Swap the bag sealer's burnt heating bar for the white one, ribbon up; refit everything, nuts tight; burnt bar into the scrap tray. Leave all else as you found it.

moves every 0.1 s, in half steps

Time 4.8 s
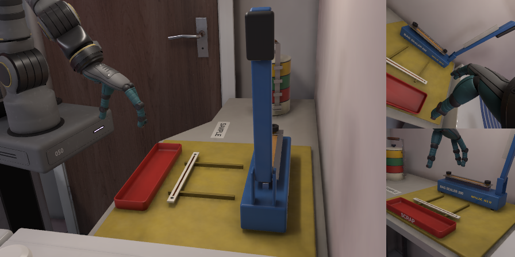C523 R460570434500600500589500454081t513490603i518589604m503590605e388492498

hold
B502498506
B507493521
R502500498 B514487539
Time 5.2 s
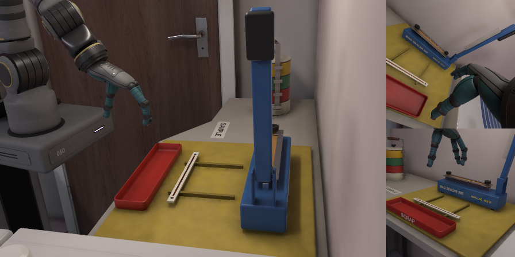C523 R462569436500600500590500456081t513490603i518589604m503590605e389492497

B519482552
B521480557
B519482554
B515486541
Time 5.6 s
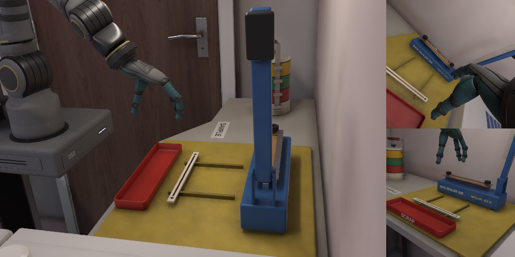C523 R478570440500600500596500473081t513490603i518589604m503590605e395492489

B508493522
hold
hold
hold
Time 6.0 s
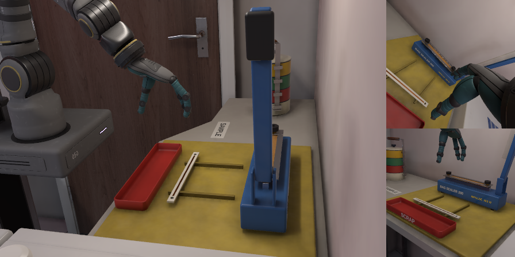C523 R480569441500600500597500475081t513490603i518589604m503590605e396492488

hold
hold
hold
R522504511500508500500t500504501i500497501m500496500
R548508523500518500500t500509501i500491501m500491500
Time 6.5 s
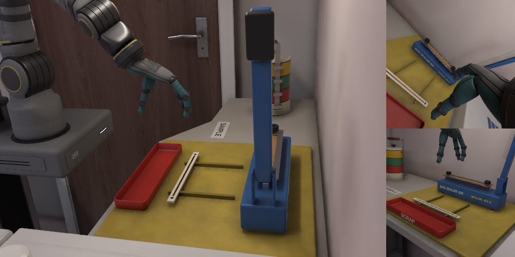C523 R481570442500600500597500474081t513490603i518589604m503589605e397492488

R581516538500528500500t500511501i500489501m500488500
R603520551500536500500t500513500i500488500m500488500
R616522559500542500500t500511500i500490500m500488500
R623520562500544498500t500512500i500489500m500488500
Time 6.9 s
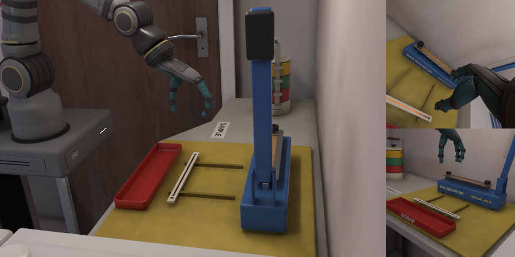C523 R494572448499600500591501459061t513503605i518576605m503577605e406493486

R625520562500546498500t500512500i500489500m500488500
R625520560500546498500t500506500i500494500m500495500
R623522562500546498500t500504500i500495500m500495500
R623524560500546498500t500499500i500499500m500499500
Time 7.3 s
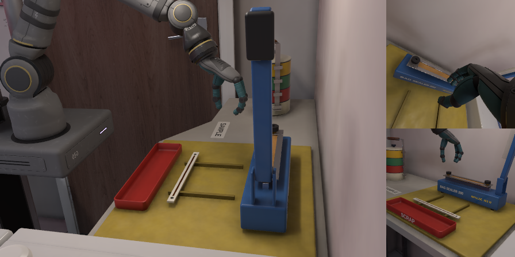C523 R517576459499600500575501434039t513514605i518565606m503565605e425500489

R621528560500544498500t501513498i500490498m500495499
R616534557500542498500t500501500i500499500m500499500
R594544548500530498500t501511498i500492499m500496499
R568550536t499496501i500504501m500501501
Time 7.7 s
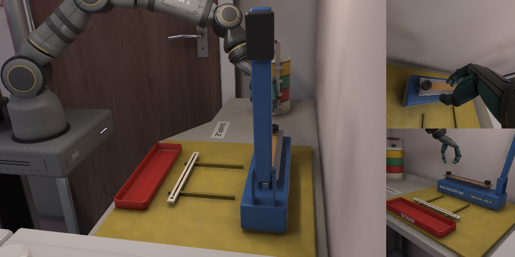C523 R535581468499600500559501419029t513519604i518560605m503562605e444516495

R540540520i500503500m500501500
R517524507500500498500
R506510501
hold
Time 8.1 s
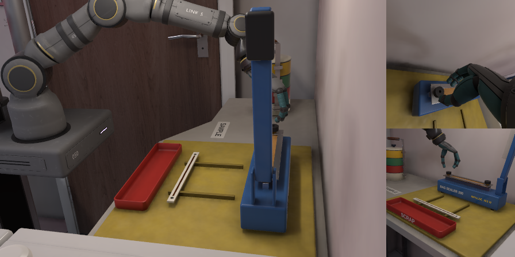C523 R542588471499600500555500417034t512516605i518563605m503563605e449523496

hold
hold
hold
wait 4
R500510498t500501499i500498500m500498500
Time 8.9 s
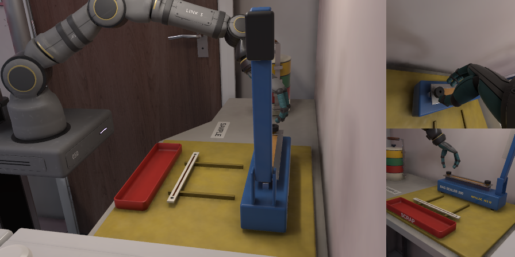C523 R542588471500600500556500417034t512516605i518563605m503563605e449523496

R500520498
R500530498
R500534500
R500530500
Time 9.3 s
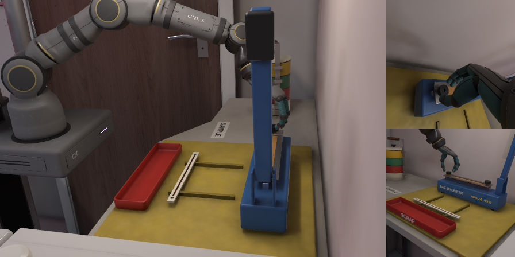C523 R542593471500600500556500417031t513517604i518561605m504561605e450524496

R500522500500504498500t500501500i500498500m500498500
R500512498500528500500t500504500i500496500m500496500
R500506498500542500500i500496500m500496500
R500502498500508500500i500496500m500495500
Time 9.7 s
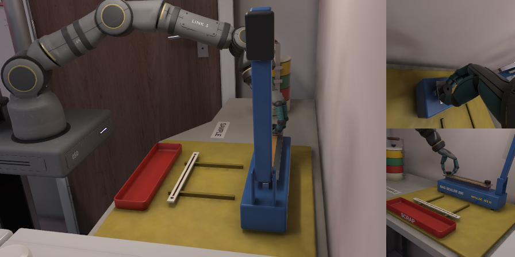C523 R542595471500600500543500410025t513520604i518557605m504557605e452529497

R500500498500450500500t500503500i500496500
R498498498500398500500t500501500
R496500499502372500500t502520494i499487496m500494498
R496502501502360500500t505540480i499475488m500488494
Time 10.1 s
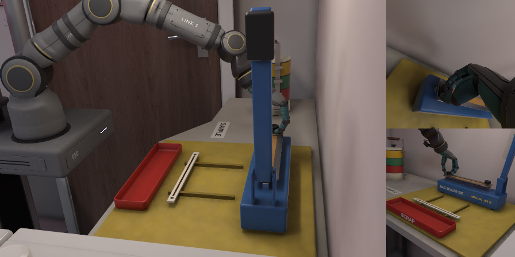C523 R542596471499600500584501445019t513523604i517555605m503554605e448520492

R498500502502356500500t508549466i499466480m501483491
R500498502500356498500t506544470i499467481m501485492
R502496502502358498500t506542473i499468483m501485493
R502494502504364497500t505538478i499471486m500486494
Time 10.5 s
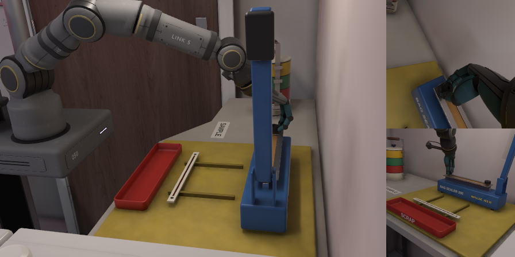C523 R542596471498600498597502525016t511525603i518555605m504553604e444523466

R502494500506384497500t505528488i499479492m500491497
R500494498504454497500t503511497i499493498m500497499
R498496500502532498500t502501499i499502500m500500499
R499498504500594500500t502500500i498503500m500502500
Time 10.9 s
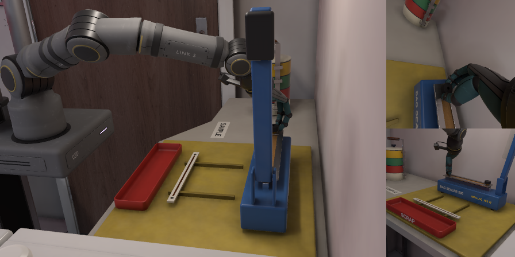C523 R542596471499600499590501544020t510522604i519556605m504554604e445533459

R496500503500626500500t502500500i499503500m500502500
R498500500500638500500t502500500i500503500m500502500
R499498494500642498500t501496500i500506501m500504500
R501496492499644496500t501495500i499507501m500505500
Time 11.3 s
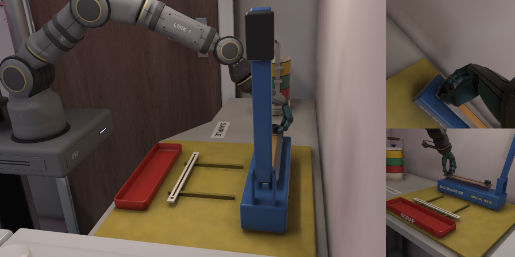C523 R542596472498600501595502467025t512520604i519558605m504559605e445518479

R501494492497644496500t501502501i499503501m499502501e532536629
R503494495495638497500t502515497i499492498m500496499e543568593
R502494500494618499500t504535486i499477492m500487496
R500496500496546499500t508547469i499466483m501481492
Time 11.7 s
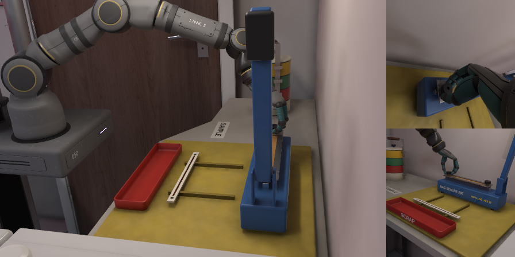C523 R542595471500600501547501412018t510524604i518555604m504554603e451526496

R502496498498468498500t510547466i499469483
R501496496500404500500t511543473i499471486m500488496
R500498498500372500500t511538478i499475489m500490497
R500500498500360500500t511534483i499479492m500492498
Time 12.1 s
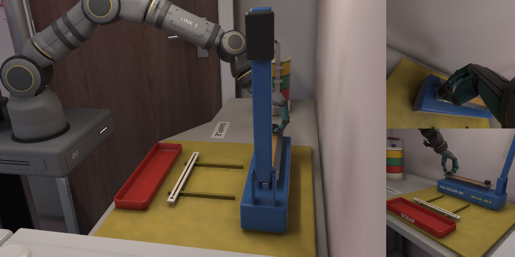C523 R542596471499600501584501446016t510525604i517555605m503553604e447520492

R500500500500356500500t509528488i499483494m500495498
R502500502500356500500t506520493i499487496m500498499
R503496504502358498500t505512496i497491497m499500500
R502494502504364497500t505508498i499493498m500501500
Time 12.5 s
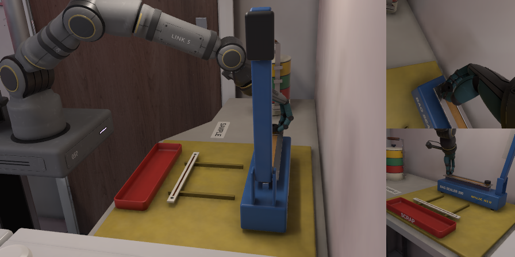C523 R542596471498600498597502525018t511525604i518556605m503554604e444523466

R502494500506382497500t504505499i500495499
R502496500504452497500t501503500i500499500
R500498500502532498500t499502499i500501500
R498500502500596500500t498501499i500502500m500501500
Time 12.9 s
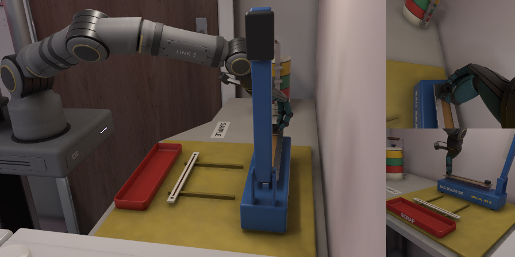C523 R542595471499600499590501544021t511522604i518557605m503555604e445533459

R496504503500626500500t499501499i500503500m500502500
R498502500500638498500t501500499i500503500m500503500
R499496496500642498500t501496499i500506500m500505500
R501494492499644496500t502494501i500508501m500506501e523498652
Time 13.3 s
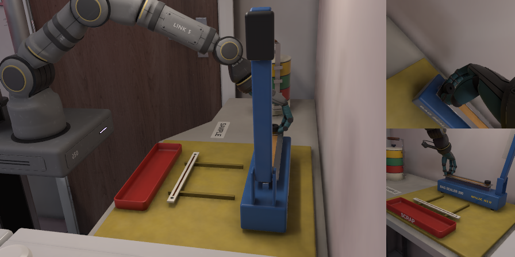C523 R542596472498600501594502467026t511520603i518559604m503560604e445518479

R503492491497644496500t502501501i500504501m500503501
R503492495495638497500t502506500i500497500m501499501
R502494500496616499500t503526492i499482496m501491498
R500496502496546499500t506541478i499470488m501484494
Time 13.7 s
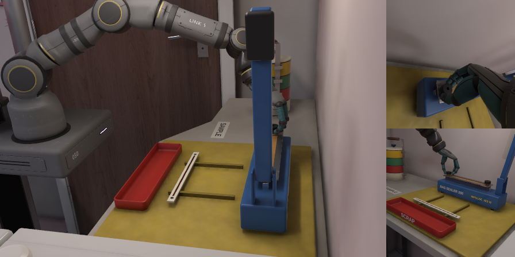C523 R542595471500600501547501412020t511523604i517555604m504557604e451526496

R500498500496466501500t509549464i499467482m500481491
R499498496498404500500m500487494
R499500496500372500500t511547466i499467482m501486495
R500500498500360500500t512543471i499469484m501488496
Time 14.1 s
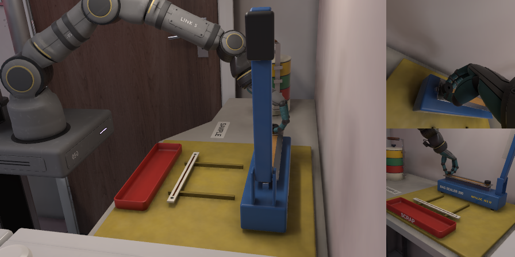C523 R542595472499600501584501446015t507527602i519555604m504554603e447520492

R500500500500358500500t512539477i498474488m501490497
R502500500500356500500t512533483i498478491m500491497
R502498500502358500500t512527488i498482494m501494498
R504496499504362497500t512520493i497487496m500496499
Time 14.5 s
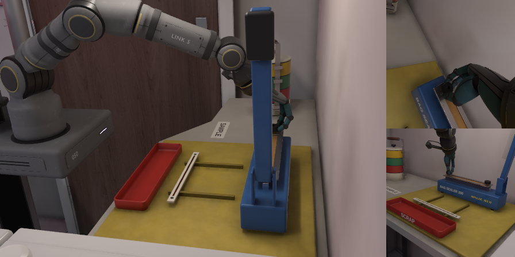C523 R542595471498600498597502525015t507526603i521555604m503554604e443523467

R502494500506376497500t512513497i495492498m500499500
R500496500506414497500t510508498i498496499m500501501
R498498500504454497500t506507498i499497499m500504501
Rt502505499i499498500
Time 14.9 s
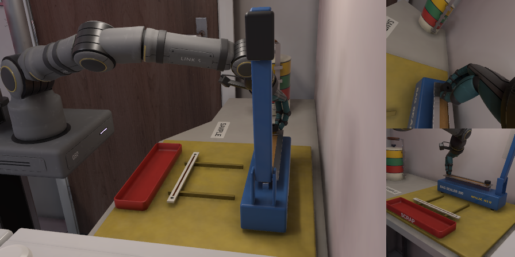C523 R542595471500600500576500565020t515524604i518557605m503555604e447538459

Rt500506499i500496499m500501500
Rt500514496i500490497m500497499
Rt502524490i500483494m501493497
R500500502500520502500t501513496i500492498m500497499
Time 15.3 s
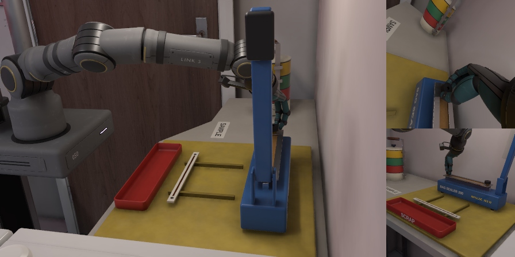C523 R542595471500600500575500566018t514524604i517556605m503554604e447539459

R500498502500556502500t501499500i500501500m500502500
R500500502498594500500t501498500i499502500m500504501
R496502503498622500500t502498500i499503500m500504501
R496504501500636500500t502498500i500504501m500504501
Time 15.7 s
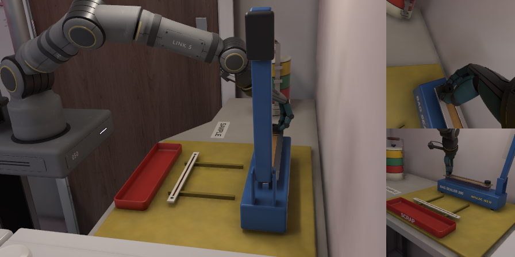C523 R542596472498600499598502519024t514521604i517558605m503558605e444526463

R499498496500642498500t501498500m500504500
R500494490499644496500i500504501
R502494490497644496500i499504500e528514643
R503492493495640497500t498504500i500501500m500496500e537550610
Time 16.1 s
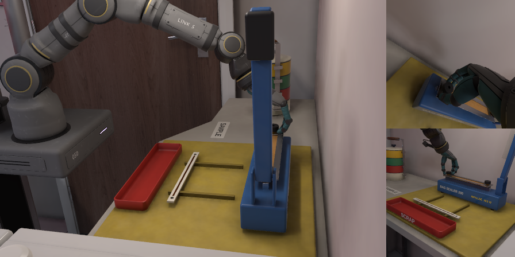C523 R542596471498600502580503440029t514519604i517561605m503561604e446519488

R504494497495634497500m500496501
R500494500496586499500i501500500
R500498500496506499500t500501500m500501500
R500498498498432500500t502514496i500491498m500497498
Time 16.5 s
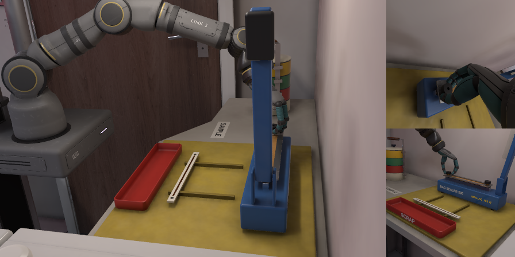C523 R542595471500600501548501412025t512521604i518561605m503558605e451527497

R498500498500386500500t505533485i499478493m500490496
R498502498500366500500t508547468i499467484m501483492
R497502496500358500500t507546467i499469484m501485493
R500500498500356500500t506544469m501484493
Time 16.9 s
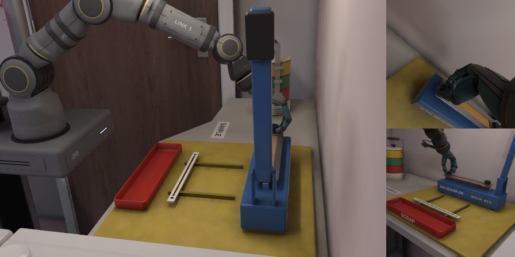C523 R542596472498600500594502465016t515527603i518556604m503555603e445518484

R502498500502356498500t505541473i499470485m501485494
R504494497504360497500t504538477i499474488m501486495
R504494497506368497500t502533482i499478491m501489496
Rt501519493i500489497m500494498
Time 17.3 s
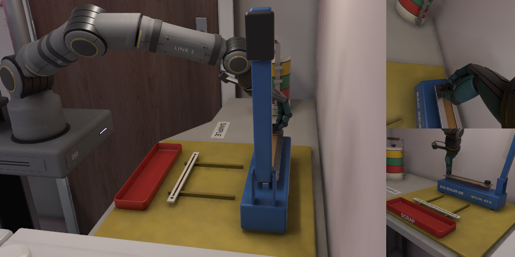C523 R542595472498600499590502544017t514526604i517555604m504555604e444530460

R502496498503494495500t500501500i501500500m499500500
R500498502500568498500t500500499i499502500m499501500
R500500502500614500500t501500499i499502500m500502500
R498502500500634500500t501501499i499503500m500503500
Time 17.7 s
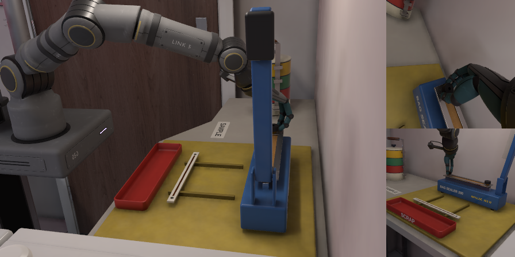C523 R542596472498600499598502519022t513522604i518557604m503557604e443526463

R499500496502642498500t501500500i499503500m500503500
R501494492499644496500t501498500i500504501m500504500
R503492491497644496500i500505501m500503500e528516643
R503490493495640497500t499498501i500503501m500502501
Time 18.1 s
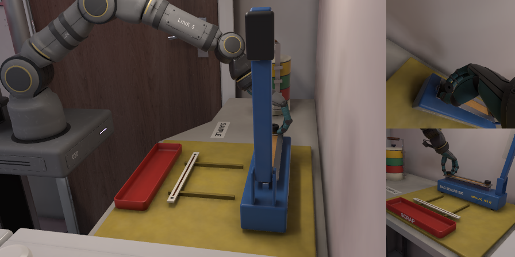C523 R542596471499600502580502440027t515521604i518561605m503561604e446519488

R504492497496634499500t499513497i499492498m500496499
R500494500496586499500t502533486i499477493m501488497
R500498502498506498500t507549469i499466485m501481493
R500498498498432498500t510549464i499469483m501483493
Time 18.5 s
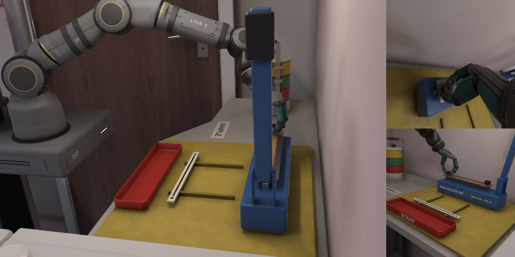C523 R542595472500600501552501415016t509525603i518555604m504554603e451527497

R499498496500384500500t512548464i499467482m500485494
R500500498500366502500t512545469i499469484m500487495
R500502498500358502500t512541475i498474488m500489496
R500502500500356500500t510535481i499477490m501492497
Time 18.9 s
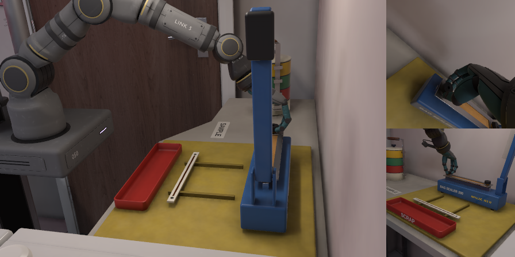C523 R542595471498600500597502474015t509527603i519556604m502553603e445518484

R502500502502356498500t509529487i498481493m501495498
R502496500502360498500t507522491i499485495m501497499
R504496499504366497500t504515495i503490498m502500500
R502496500506414497500t501508498i501495499m501500500
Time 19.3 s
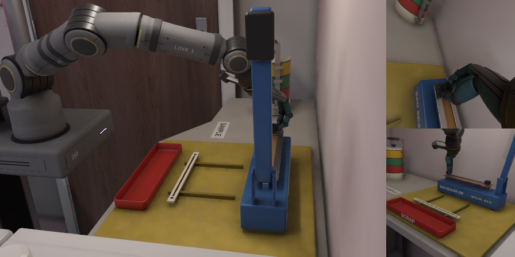C523 R542595471499600498586502551018t513524604i517556605m503553604e444530460

R500498502504494497500t499501500i497500500m499500500
R499500504502568500500t499501500i497501500m499500500
R496502503500614500500t499500499i498502500m499501500
R498504500500632500500t501500499i499503500m500503500
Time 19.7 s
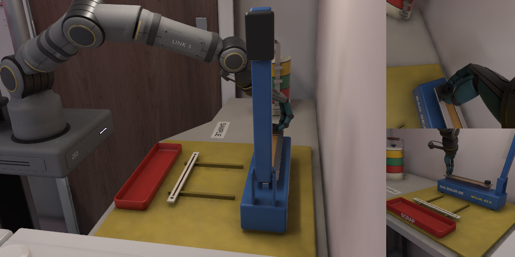C523 R542596472498600499598502518022t510522604i514558605m502555604e443526463

R497500496500640498500t502500499i499503500m500503500
R499494494500644498500t502494500i500507500m500506500e519474661
R501492492497646496500i501509501m501506501
R503492493495642497500t501498501i504502501m502502501
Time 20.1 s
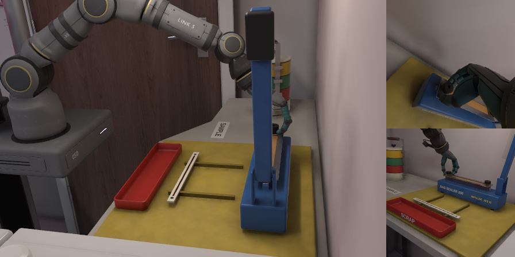C523 R542596471498600502580502440033t512518604i515565605m502562605e446519488

R504492497495634497500t501516497i503489499m502495500
R502494502496584499500t504536486i501474493m501486496
R500498502496504499500t500499500i501499500m500499500
R500498498498430500500t502499501i500502501m500500501
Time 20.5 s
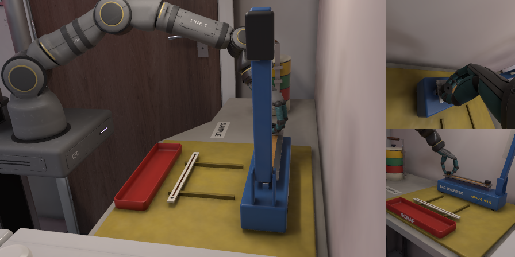C523 R542595471500600500553500415021t511522604i517557605m503556604e451527498

R500500498500384500500t505521493i500487496m500496499
R498502498500366502500t507542478i499472488m500487495
R498502500500358500500t508549464i499466481m501483491
R500500500500356500500t506543471i499469484m501486494
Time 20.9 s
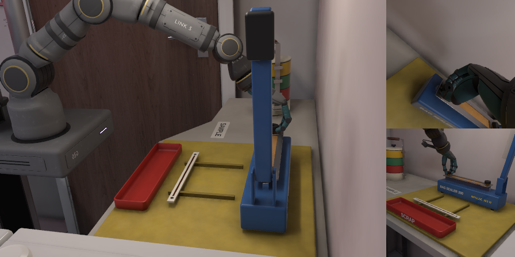C523 R542595472498600500597502475016t513527603i519556605m504555604e445518484

R502498500502356498500t505539476i497472486
R504496497502360498500t505534482i498475490m500487496
R504494497504366497500t506528487i498480493m500490497
R503496495504394497500t506522491i498486495m500492498
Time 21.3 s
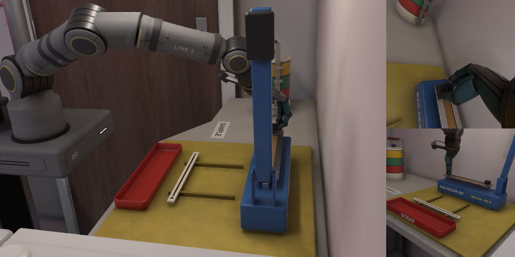C523 R542595472499600498586502551017t512524604i517555605m503554604e444530460

R501498496506436497500t505516495i500490497m500496499
R500498498504472497500t502512496i500493498m500498499
Rt499509498i500495499m501500500
Rt498505499i500497499m501501500
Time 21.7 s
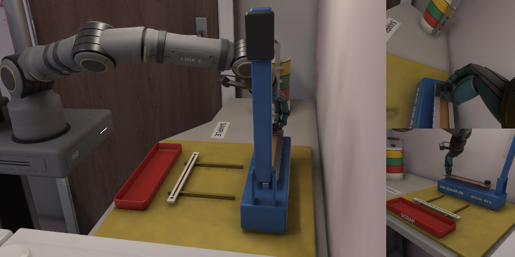C523 R542595471500600500574500567019t514524604i517556605m503555605e447539459

hold
Rt499507499i500496499m500499500
Rt499510497i500494498m500498499
R500498500500520500500t500505499i500497500m500499500
R500498500500558500500t500499500i499500500m501500500
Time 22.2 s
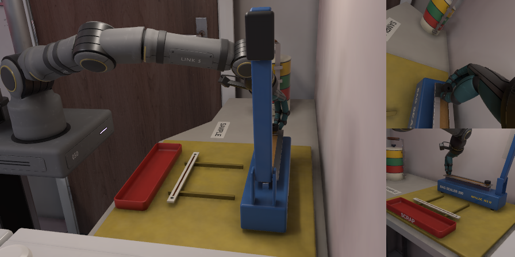C523 R542595471500600500576500565020t513523604i518556605m503555605e447538459

R500498500498598500500t500499500i500501500m500501500
R498502500500624500500t501499500i500502500m500502500
R496502499500636500500t501498500i500503500m500503500
R497498496500642498500t501497500i500504500m500504500e508434655
